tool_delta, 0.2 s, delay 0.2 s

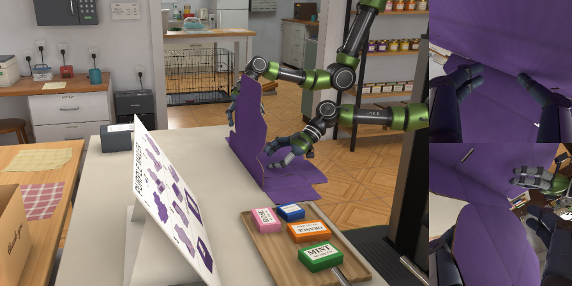R 108 411 1321, 7 56 -83, 92 -35 -16, 89, tips 0 -57 145, 12 49 147, -12 49 147. L 183 516 1203, -80 55 23, -4 33 -94, 52, tips 0 35 145, 12 -34 146, -12 -34 146. Base. Camera 545, 0 36 93, 100 1 0

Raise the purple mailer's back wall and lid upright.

R552451559538512487515t500495500i500507500m500507500 L508504505501502498513t500513502i500500500m500500500 B500500500
